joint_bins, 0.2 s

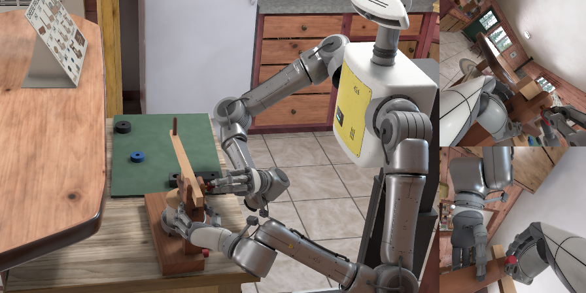R joints 58 14 -92 95 -68 -75 63, 549 188 244, 100 9 3, -9 70 71, 14, tips 16 34 133, 26 63 135, 7 66 135, -11 46 60. L joints 6 36 -6 116 92 -34 44, 599 193 187, 7 -100 1, -100 -7 -1, 42, tips 14 -25 134, 27 -83 136, 7 -83 136, -11 -84 132. Torso joints 798. Base. Camera 812 1472 1163, -18 -84 -52, -98 18 5

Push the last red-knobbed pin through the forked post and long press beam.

129 128 128 126 128 129 131 1 128 128 128 128 128 128 128 128 128 128 128 128 127 128 128 129 128 128 128 67 128 128 128 128 128 128 128 128 128 128 128 128 128 128 128 128
